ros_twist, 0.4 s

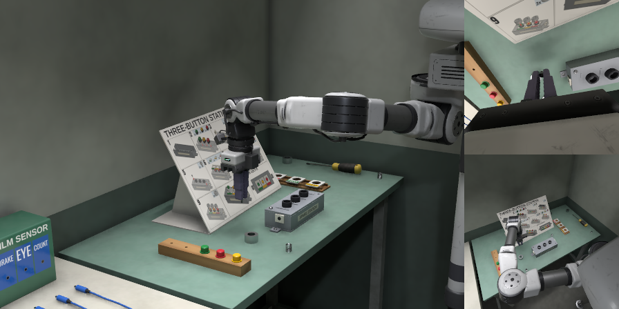R 665 220 108, -1 1 -100, -5 -100 0, 9. Camera -208 1552 675, 54 -80 -28, -83 -56 -1

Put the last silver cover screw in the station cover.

twist: {linear: {x: -0.107, y: -0.271, z: 0.001}, angular: {x: 0.00, y: 0.02, z: 1.76}}
gripper: {position: 0.000}
